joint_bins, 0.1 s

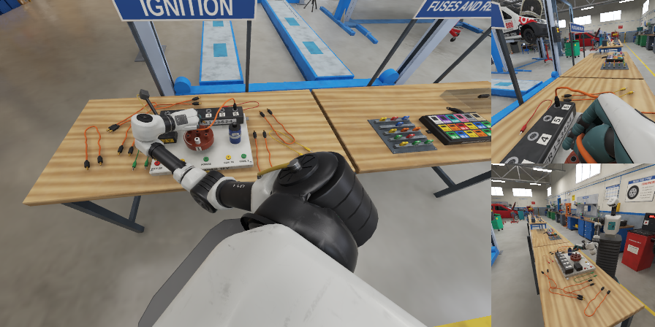R joints 38 -3 61 -71 -100 136, 552 -377 161, 39 -63 -67, -69 -68 25, 0, tips 10 50 119, 20 35 117, 7 45 62, -10 43 55, -22 42 51. Torso joints 351. Base. Head -52 55. Camera 52 -60 640, 32 -45 -83, -79 -61 3

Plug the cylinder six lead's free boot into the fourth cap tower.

128 128 128 128 128 128 0 128 116 131 126 141 130 128 126 133 128 128 131 128 128 130 128 128 128 128 128 128
